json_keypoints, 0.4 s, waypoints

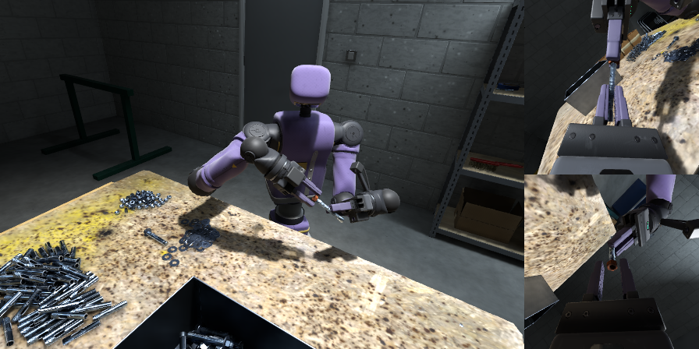R 388 -93 195, 35 75 -57, -48 66 58, 23. L 402 -42 165, 18 -98 10, -70 -20 -68, 8. Camera 932 -353 560, -86 21 -47, 22 97 4
{"right": {"points": [346.0, -182.0, 263.0, 398.0, -107.0, 182.1, 377.2, -78.2, 207.1]}, "left": {"points": [380.3, 75.4, 153.1, 392.2, -44.8, 155.0, 411.8, -39.3, 174.1]}}

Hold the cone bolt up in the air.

{"right": {"points": [345.5, -181.7, 261.8, 407.5, -99.8, 196.2, 367.2, -84.2, 191.9]}, "left": {"points": [380.5, 75.3, 153.0, 395.2, -44.1, 157.8, 409.2, -40.2, 171.5]}}
